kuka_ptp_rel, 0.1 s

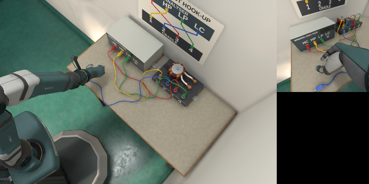R joints -24 17 133 -11 73, 508 237 94, 14 69 -71, 83 -47 -29, 13, tips 15 27 124, 15 66 125, 7 43 74. Torso joints 555. Camera 427 -319 1087, 18 30 -94, 84 -54 -2

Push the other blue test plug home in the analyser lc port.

PTP_REL {A1 -0.35, A2 -0.32, A3 0.77, A4 -0.53, A5 -4.03}
